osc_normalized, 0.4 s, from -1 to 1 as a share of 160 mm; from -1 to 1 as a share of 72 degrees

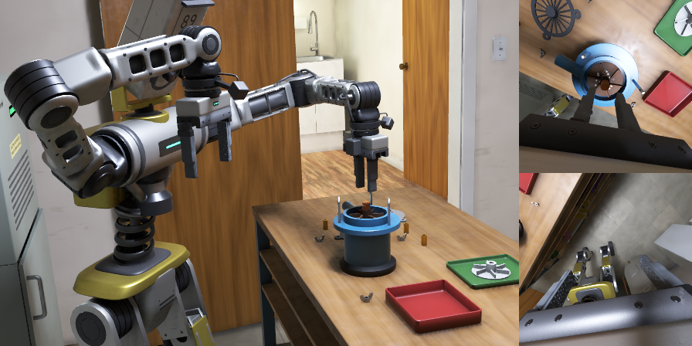R 295 -171 1224, 0 0 -100, 0 -100 0, 110. L 443 280 1067, 0 0 -100, 82 -57 0, 34. Base. Camera 894 -1154 1497, -44 86 -25, 90 44 -6

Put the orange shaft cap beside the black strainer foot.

[0.000, 0.000, 0.000, 0.000, 0.000, 0.000, -1.00, -0.003, -0.002, -0.250, 0.000, 0.000, 0.000, 0.39, 0.000, 0.000, 0.000]
